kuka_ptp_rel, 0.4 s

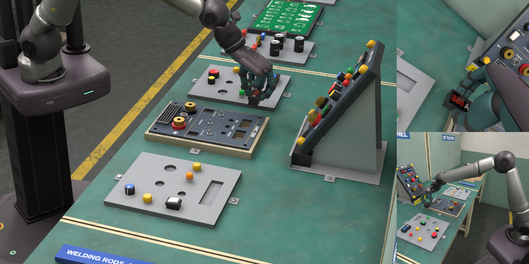R joints -31 34 8 81 -8 29 5, 556 384 75, 0 0 -100, 80 60 0, 25, tips 15 27 124, 23 66 125, 6 66 125, -10 41 57, -22 41 51. Torso joints 520. Base. Camera 1744 -599 870, -71 48 -51, 56 83 0

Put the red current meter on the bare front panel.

PTP_REL {A1 8.66, A2 1.71, A3 3.82, A4 -0.52, A5 2.89, A6 -0.50, A7 -8.49}
GRIP(10.0)
SET_ring({ring_x -0.3, ring_y 1.3, ring_z -0.6})
